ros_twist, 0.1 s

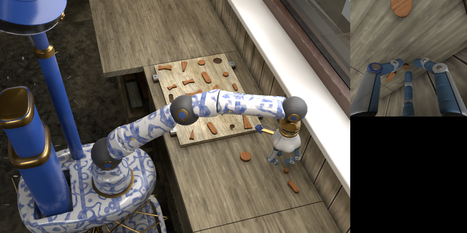R 628 -184 855, 6 1 -100, 94 33 5, 28, tips 0 -22 146, 19 11 147, -19 11 146. Base. Camera 91 -846 1943, 16 64 -75, 97 -25 0

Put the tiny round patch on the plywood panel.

twist: {linear: {x: 0.039, y: -0.072, z: -0.052}, angular: {x: 0.06, y: -0.05, z: 0.01}}
gripper: {position: 0.028}
thumb: {thumb_x: 0.000, thumb_y: 0.000, thumb_z: 0.000}
index: {index_x: 0.000, index_y: 0.000, index_z: 0.000}
middle: {middle_x: 0.000, middle_y: 0.000, middle_z: 0.000}
cmd_vel: {linear: {x: 0.000, y: 0.000}, angular: {z: 0.00}}
